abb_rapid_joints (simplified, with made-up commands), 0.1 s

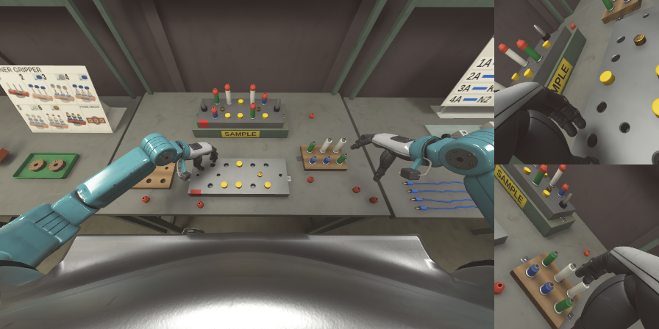R joints -17 54 18 131 53 -71 12, 360 -368 202, 0 0 -100, 98 20 0, 96, tips 15 -12 123, 23 106 124, 6 106 125. L joints 24 40 -45 108 39 -56 7, 424 155 81, 1 0 -100, -76 65 -1, 38, tips 15 -20 124, 23 -73 125, 6 -73 125. Torso joints 446. Base. Head 0 60. Camera 97 0 636, 50 0 -87, 0 -100 0
T_ROB_R: MoveAbsJ [-17.4,53.9,18.3,130.5,52.6,-70.9,12.2], v10, fine, tool0;
T_ROB_R: g_MoveTo 96.0;
T_ROB_R: Set_thumb [15.1,-12.1,123.0];
T_ROB_R: Set_index [23.4,105.6,124.3];
T_ROB_R: Set_middle [6.3,106.3,125.3];
T_ROB_L: MoveAbsJ [23.9,40.3,-45.0,108.2,39.2,-56.4,6.6], v10, fine, tool0;
T_ROB_L: g_MoveTo 37.9;
T_ROB_L: Set_thumb [14.9,-20.3,124.1];
T_ROB_L: Set_index [23.4,-73.1,125.0];
T_ROB_L: Set_middle [5.9,-73.3,124.9];
Set_torso [446.2];
Set_base [0.0,0.0,0.0];
Set_head [-0.1,59.9];

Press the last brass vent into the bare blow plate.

T_ROB_R: MoveAbsJ [-17.3,54.0,18.3,130.5,52.5,-70.9,12.2], v10, fine, tool0;
T_ROB_R: Set_thumb [15.0,-12.0,123.1];
T_ROB_R: Set_index [22.7,105.6,124.3];
T_ROB_R: Set_middle [6.2,106.3,125.3];
T_ROB_L: MoveAbsJ [23.6,47.9,-43.5,105.4,50.4,-50.4,-2.8], v400, fine, tool0;
T_ROB_L: g_MoveTo 37.7;
T_ROB_L: Set_thumb [15.3,-20.9,124.1];
T_ROB_L: Set_index [23.4,-72.7,124.9];
T_ROB_L: Set_middle [5.9,-72.9,124.9];
